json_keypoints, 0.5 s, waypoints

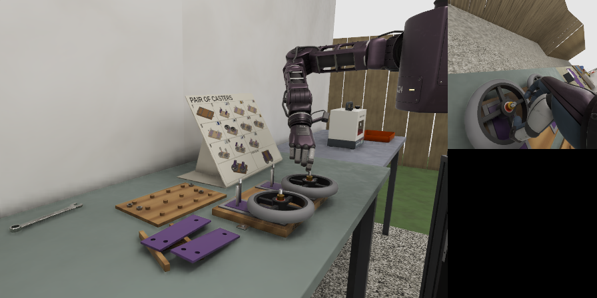R 350 0 87, 0 0 -100, -1 100 0, 24, tips 13 14 91, 13 65 92, 6 36 62, -8 34 55, -18 32 50. Base. Camera 493 803 307, 9 -97 -21, -100 -9 1
{"arm": {"points": [350.3, 0.1, 206.5, 350.5, -22.0, 86.5, 349.9, 22.2, 86.5], "thumb": [13.1, 13.8, 91.4], "index": [13.5, 64.9, 91.7], "middle": [5.6, 36.4, 62.1], "ring": [-8.0, 34.0, 55.4], "little": [-18.0, 32.5, 49.9]}, "base": [0.0, 0.0, 0.000]}

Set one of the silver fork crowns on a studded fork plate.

{"arm": {"points": [415.3, -71.9, 232.1, 415.3, -94.5, 112.1, 414.8, -49.5, 112.0], "thumb": [13.0, 13.3, 91.8], "index": [13.5, 65.5, 91.6], "middle": [5.6, 36.4, 62.2], "ring": [-8.0, 34.0, 55.5], "little": [-17.6, 32.5, 49.1]}}
